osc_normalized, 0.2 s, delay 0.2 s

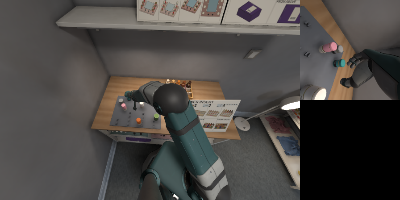R 294 602 148, 44 8 -89, -18 98 0, 46, tips 15 16 124, 24 77 125, 7 77 125. Base. Head 35 58. Camera -4 213 850, 43 30 -85, 58 -82 0

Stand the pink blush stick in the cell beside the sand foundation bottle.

[-0.216, 0.102, -0.043, -0.010, 0.006, 0.085, 0.04, 0.000, 0.000, 0.000, 0.000, 0.000, 0.000, 0.000, 0.000, 0.000, 0.000, 0.000, 0.000, 0.000, 0.000]
